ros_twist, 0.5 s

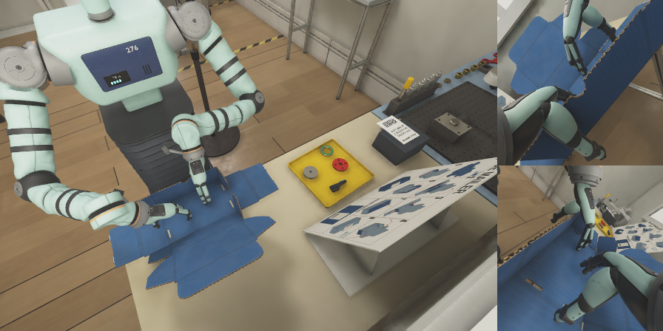R 498 -68 809, 1 2 -100, 15 99 2, 80, tips 14 -7 103, 18 89 104, 5 82 107. L 432 48 794, 1 1 -100, -99 13 -1, 81, tips 13 9 103, 18 -89 104, 3 -88 105. Base. Camera 859 9 1463, -52 26 -81, 49 87 -4

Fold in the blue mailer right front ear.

right_twist: {linear: {x: -0.088, y: -0.180, z: 0.017}, angular: {x: -0.05, y: -0.07, z: -0.47}}
right_gripper: {position: 0.081}
right_thumb: {thumb_x: -0.001, thumb_y: -0.003, thumb_z: 0.000}
right_index: {index_x: 0.000, index_y: 0.000, index_z: 0.000}
right_middle: {middle_x: -0.001, middle_y: 0.011, middle_z: -0.001}
left_twist: {linear: {x: -0.001, y: 0.000, z: 0.000}, angular: {x: 0.00, y: 0.00, z: 0.00}}
left_gripper: {position: 0.081}
left_thumb: {thumb_x: 0.002, thumb_y: -0.009, thumb_z: 0.002}
left_index: {index_x: 0.000, index_y: 0.000, index_z: 0.000}
left_middle: {middle_x: 0.000, middle_y: -0.002, middle_z: -0.001}
cmd_vel: {linear: {x: 0.000, y: 0.000}, angular: {z: 0.000}}
